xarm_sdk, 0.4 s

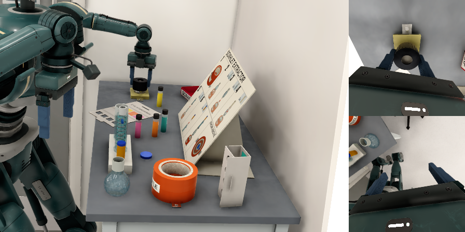R 250 -302 1108, -1 -1 -100, 0 -100 1, 110. L 211 595 905, 0 0 -100, 100 9 0, 59. Base. Camera 639 -1169 1539, -14 91 -39, 98 19 10
right.set_servo_cartesian([249.8, -301.5, 1107.9, 179.6, 0.3, 0.0])
right.set_gripper_position(850)
left.set_servo_cartesian([211.4, 595.5, 905.5, -179.9, -0.2, 95.0])
left.set_gripper_position(452)
base.move(0.0, 0.0, 0.0)

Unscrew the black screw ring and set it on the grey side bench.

right.set_servo_cartesian([249.3, -301.8, 1107.6, 179.7, 0.3, 0.0])
left.set_servo_cartesian([209.9, 596.1, 908.6, -179.7, 0.5, 146.0])
left.set_gripper_position(407)
base.move(-0.2, 0.1, 0.0)
